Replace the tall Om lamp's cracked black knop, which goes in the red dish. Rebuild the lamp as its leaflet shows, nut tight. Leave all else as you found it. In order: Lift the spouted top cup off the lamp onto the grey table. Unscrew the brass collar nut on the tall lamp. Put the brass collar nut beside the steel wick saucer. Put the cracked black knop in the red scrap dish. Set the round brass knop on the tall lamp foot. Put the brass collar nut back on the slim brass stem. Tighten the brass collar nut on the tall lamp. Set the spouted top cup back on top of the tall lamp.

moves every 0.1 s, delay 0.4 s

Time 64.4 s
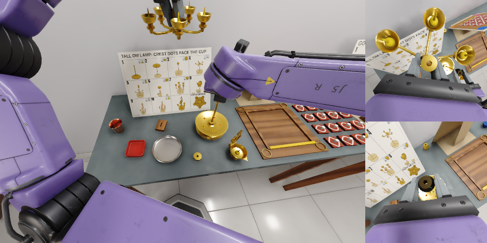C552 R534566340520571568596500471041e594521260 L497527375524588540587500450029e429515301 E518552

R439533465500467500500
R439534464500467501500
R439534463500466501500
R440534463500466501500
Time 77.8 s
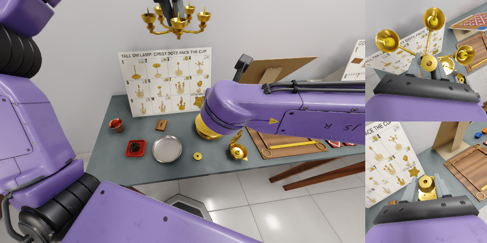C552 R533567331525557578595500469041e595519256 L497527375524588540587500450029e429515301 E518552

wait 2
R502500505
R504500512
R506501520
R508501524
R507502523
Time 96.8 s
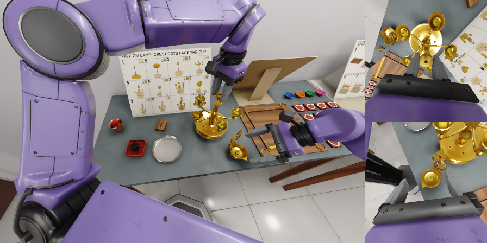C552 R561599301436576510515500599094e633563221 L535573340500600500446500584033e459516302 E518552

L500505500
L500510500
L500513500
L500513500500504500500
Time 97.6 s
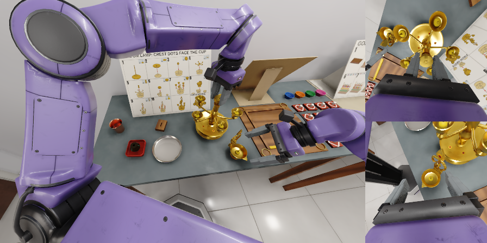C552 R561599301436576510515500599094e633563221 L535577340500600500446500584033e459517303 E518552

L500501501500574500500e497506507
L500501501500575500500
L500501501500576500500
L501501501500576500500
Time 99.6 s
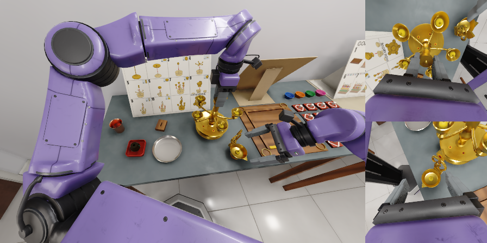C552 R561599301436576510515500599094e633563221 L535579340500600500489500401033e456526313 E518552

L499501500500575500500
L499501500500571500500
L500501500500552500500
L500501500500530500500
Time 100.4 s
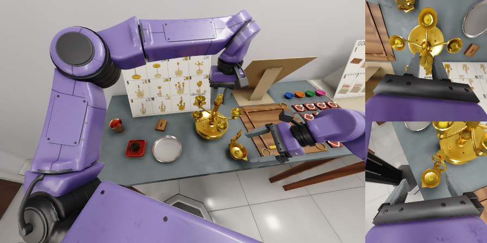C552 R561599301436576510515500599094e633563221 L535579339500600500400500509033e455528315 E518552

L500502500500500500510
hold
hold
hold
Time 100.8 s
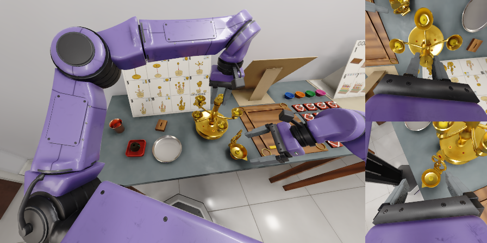C552 R561599301436576510515500599094e633563221 L535579339500600500401500516033e455528315 E518552

L500499500500487500500e501496497
L500499500500465500500
L500499501500444500500
L500499500500432500500
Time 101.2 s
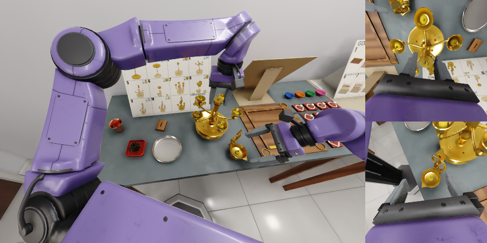C552 R561599301436576510515500599094e633563221 L535579339500600500401500516043e455528315 E518552

L500499501500427500500
L500499501500426500500
L500499501500425500500
L500499500500425500500
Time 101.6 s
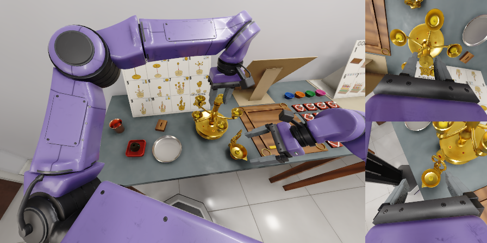C552 R561599301436576510515500599094e633563221 L535579339500600500403500477043e455527314 E518552

L500499500500425500500
L500499500500425500500e501495495
L500500500500424500500
L500500500500424500500
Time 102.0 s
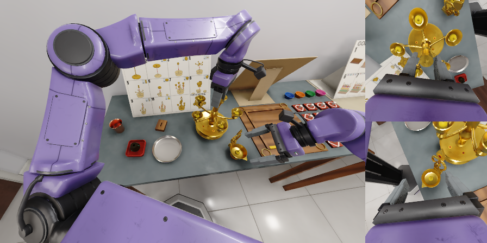C552 R561599301436576510515500599094e633563221 L535579340500600500451500413043e455527314 E518552

L500500500500425500500
L500500500500425500500
L499500500500425500500
L499500500500425501500
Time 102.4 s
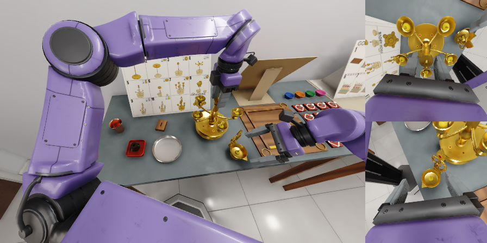C552 R561599301436576510515500599094e633563221 L535579340500600500532500405043e456525312 E518552

L500500500500425501500e503493493
L500500500500425500500
L500500500500424500500
L500499500500424500500
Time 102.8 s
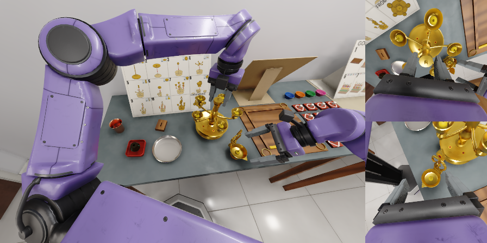C552 R561599301436576510515500599094e633563221 L535579340500600500592500460043e456524311 E518552

L499500500500424500500
L500499500500425500500
L500500500500425500500
L500500500500425500500e505493490
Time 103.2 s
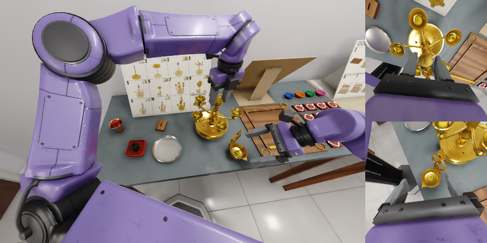C552 R561599301436576510515500599094e633563221 L535579340500600500591500542043e456522310 E518552

L500500499500425500500
L500499500500425500500
L500499500500437500500
L500500500500459500500
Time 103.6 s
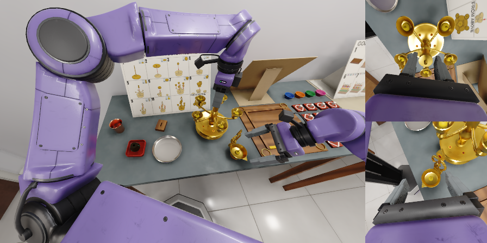C552 R561599301436576510515500599094e633563221 L535579340500600500530500595043e457521308 E518552

hold
hold
hold
hold
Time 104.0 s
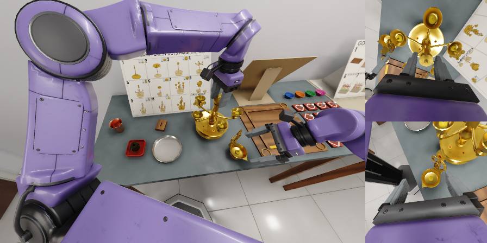C552 R561598301436576510515500599094e633563221 L535578340500600500455500589043e459518304 E518552

L499499500500500500460
L499499500500500500460
L500500500500500500460
hold
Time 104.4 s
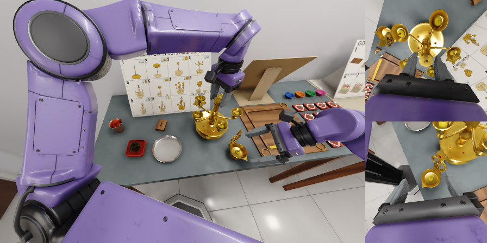C552 R561598301436576510515500599094e633563221 L535579340500600500445500584043e459518304 E518552

L500500500500504500500
L500500500500524500500
L500500500500546500500
L499500500500563500500
L499501500500571500500
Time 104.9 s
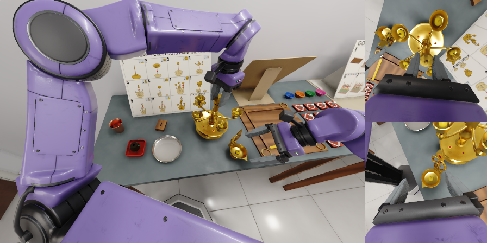C552 R561598301436576510515500599094e633563221 L535579340500600500445500584033e459518304 E518552

L499501500500574500500
L499501500500575500500
L499501501500575500500
L500501501500575500500
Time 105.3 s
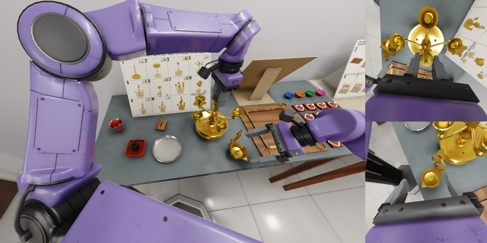C552 R561599301436576510515500599094e633563221 L535579340500600500481500598033e458519306 E518552

L500501501500575500500e499504505
L500501501500575500500
L500501501500575500500
L500501501500575500500
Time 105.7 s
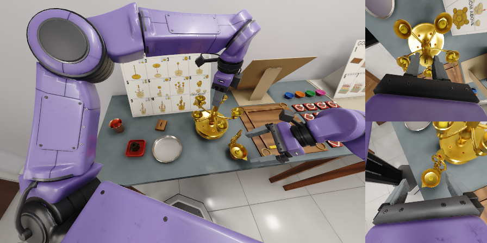C552 R561599301436576510515500599094e633563221 L535579340500600500560500580033e457521308 E518552

L500501501500576500500
L500501501500576500500
L500501501500576500500
L500501501500575500500
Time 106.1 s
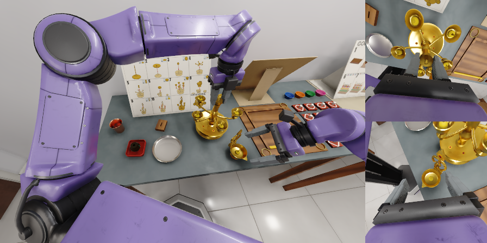C552 R561599301436576510515500599094e633563221 L535579340500600500600500510033e456523310 E518552

L501501501500575500500
L501501501500575500500
L501501501500575500500
L501501501500575500500
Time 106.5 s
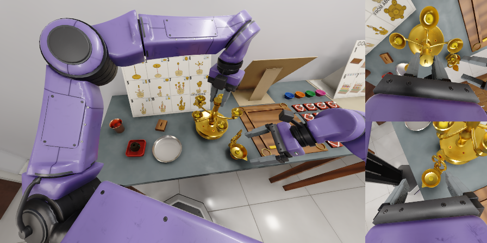C552 R561599301436576510515500599094e633563221 L535579340500600500574500432033e456525312 E518552

L501501500500576500500e500501501
L501501500500576500500
L501501500500576500500
L501501500500575500500
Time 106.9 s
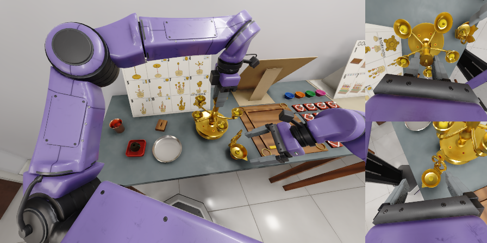C552 R561599301436576510515500599094e633563221 L535579340500600500500500400033e455526313 E518552

L501501500500575500500
L500501500500571500500
L500501500500552500500
L500501500500530500500
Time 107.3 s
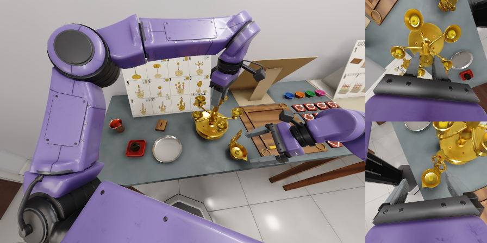C552 R561599301436576510515500599094e633563221 L535579340500600500425500434033e455527314 E518552

hold
hold
hold
hold
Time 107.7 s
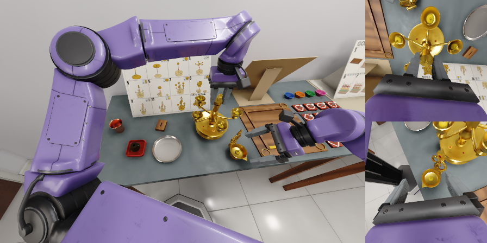C552 R561599301436576510515500599094e633563221 L535579340500600500400500504033e455528314 E518552

hold
L500500500500500500510
hold
hold
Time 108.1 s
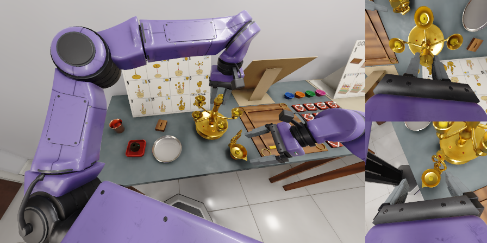C552 R561599301436576510515500599094e633563221 L535579340500600500401500515033e455528315 E518552

hold
L500500499500487500500
L500500500500465500500
L500500500500444500500
L500500500500432500500e500496496
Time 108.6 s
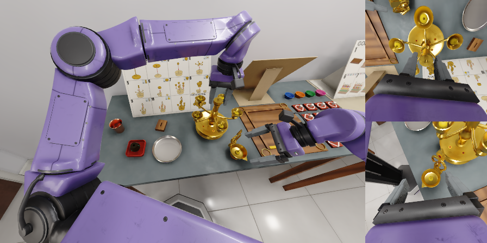C552 R561599301436576510515500599094e633563221 L535579340500600500401500516043e455528314 E518552

L500499500500427500500
L500499499500425500500
L500500500500425500500
L500500500500425499500
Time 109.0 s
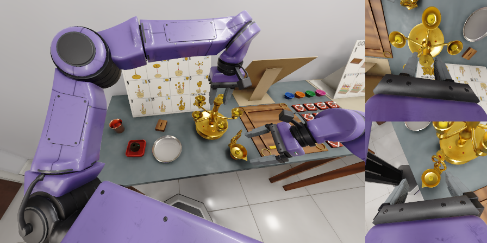C552 R561599301436576510515500599094e633563221 L535579340500600500403500477043e455527314 E518552

L500500500500425500500
L499499500500425500500
L500499500500425500500
L500500500501425500500
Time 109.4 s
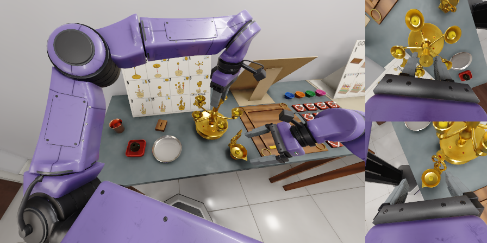C552 R561599301436576510515500599094e633563221 L535579340500600500442499418043e456526313 E518552

L500500500500425500500e502494495
L500500500500424500500
L500500500500424500500
L500500500500425500500
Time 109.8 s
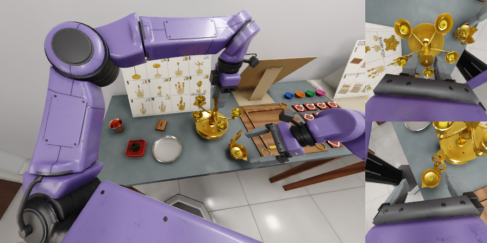C552 R561599301436576510515500599094e633563221 L535579340500600500522500402043e455526313 E518552

L500500500500425500500
L499500500500425500500
L499500500500425501500
L500500499500425500500
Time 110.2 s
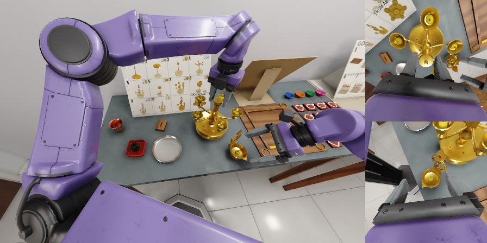C552 R561599301436576510515500599094e633563221 L535579340500600500587500451043e456524311 E518552

L500500500500425500500e504493492
L500500500500424500500
L500499500500424500500
L500499500500425500500
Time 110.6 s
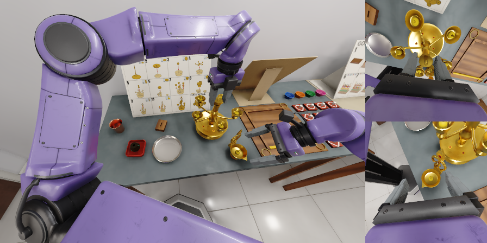C552 R561599301436576510515500599094e633563221 L535579340500600500595500532043e456523310 E518552

L500500500500425500500
L499500500500425500500
L500500500500437500500
L500500500500459500500
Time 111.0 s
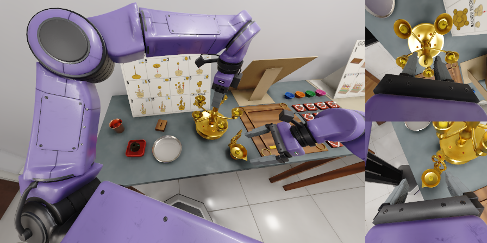C552 R561599301436576510515500599094e633563221 L535579340500600500540500592043e457521308 E518552

hold
hold
L499500500
hold
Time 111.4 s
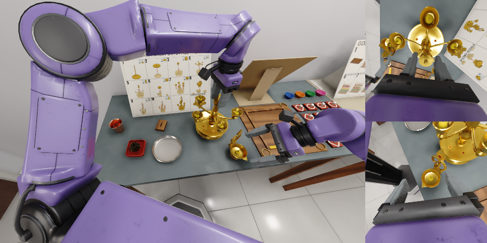C552 R561599301436576510515500599094e633563221 L535579340500600500461500592043e459519305 E518552

hold
L500500500500500500460
L500500500500500500460
L500500500500500500467
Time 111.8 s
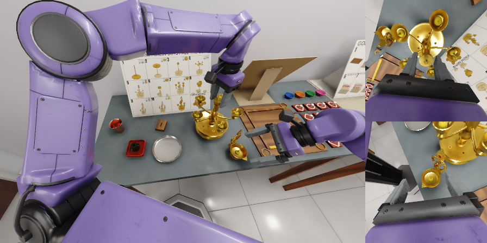C552 R561599301436576510515500599094e633563221 L535579340500600500445500584043e459518305 E518552

hold
L500500500500504500500
L500500500500523500500
L500500500500546500500
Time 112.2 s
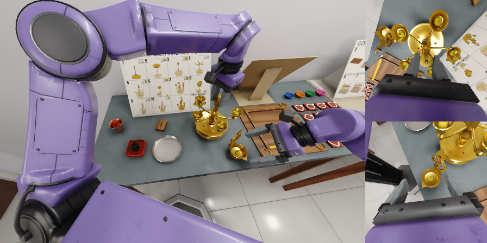C552 R561599301436576510515500599094e633563221 L535579340500600500445500584033e459518305 E518552

L500501500500563500500
L500501500500571500500
L500501500500574500500
L500501500500575500500e498505506
L500501501500575500500
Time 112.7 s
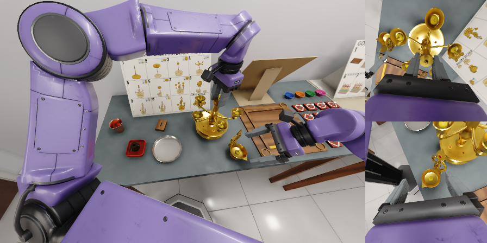C552 R561599301436576510515500599094e633563221 L535579340500600500463500593033e458519306 E518552

L500501501500575500500
L500501501500575500500
L500501501500576500500
L500501501500576500500
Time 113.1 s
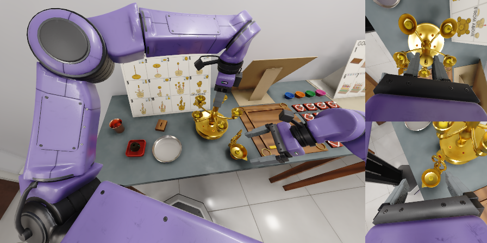C552 R561599301436576510515500599094e633563221 L535579340500600500541500591033e457521308 E518552

L500501501500575500500
L500501501500575500500
L500501501500575500500
L500501501500575500500
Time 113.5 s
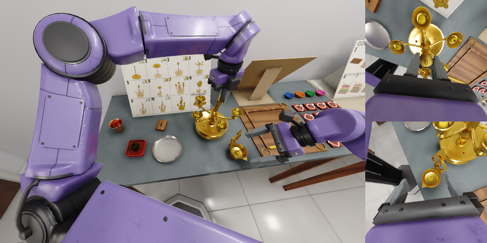C552 R561599301436576510515500599094e633563221 L535579340500600500595500530033e456523310 E518552

L500501501500575500500
L500501501500576500500e500502501
L500501501500576500500
L500501501500575500500
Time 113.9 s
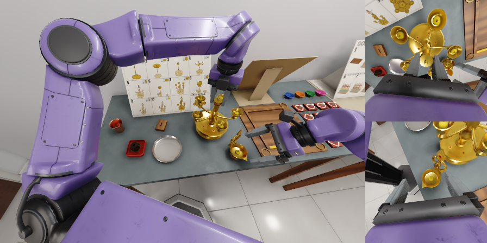C552 R561599301436576510515500599094e633563221 L535579340500600500586500449033e456525312 E518552

L501501500500575500500
L501501500500575500500
L501501500500576500500
L500501500500576500500
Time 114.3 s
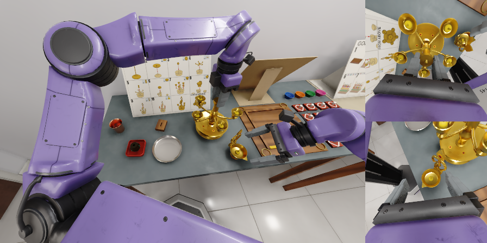C552 R561599301436576510515500599094e633563221 L535579340500600500520500402033e455525313 E518552

L500501500500576500500
L500501500500575500500
L500501500500571500500
L500501500500552500500
